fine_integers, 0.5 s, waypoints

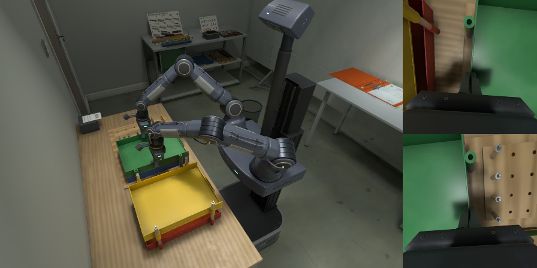R 534 -414 81, 14 0 -99, 0 -100 0, 3. L 533 -161 81, 14 0 -99, 0 -100 0, 3. Base. Camera 680 663 977, -34 -68 -65, -90 44 0
53395,-41351,8145,-31330,76,-2173,285,53317,-16051,8126,-31340,77,-2173,284,0,0,0

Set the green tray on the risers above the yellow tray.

52959,-37917,19079,-31313,98,-2187,0,52846,-12616,19154,-31328,95,-2170,0,-21,-8,2
